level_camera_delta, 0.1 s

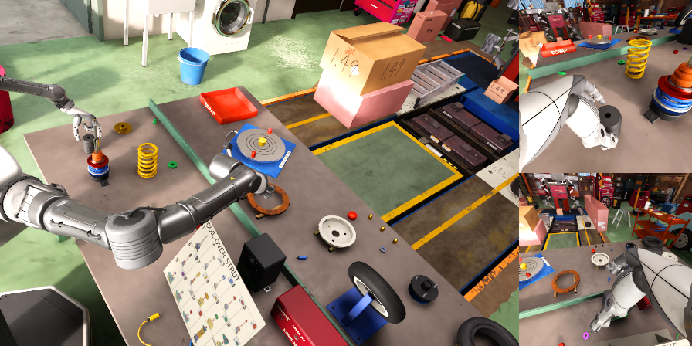R 163 933 915, -7 87 49, 100 4 6, 104, tips 9 -10 133, 25 112 135, 7 113 135, -11 113 131. L -517 1297 1433, 22 86 -45, -90 0 -43, 46, tips 12 -8 134, 16 -93 135, 6 -47 80, -11 -43 71. Base. Camera 2171, 15 68 72, 98 -21 0

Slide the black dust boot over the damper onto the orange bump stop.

R500500500 L500505500500500500501t500500500i500500500m500500500r500500500 B500500500
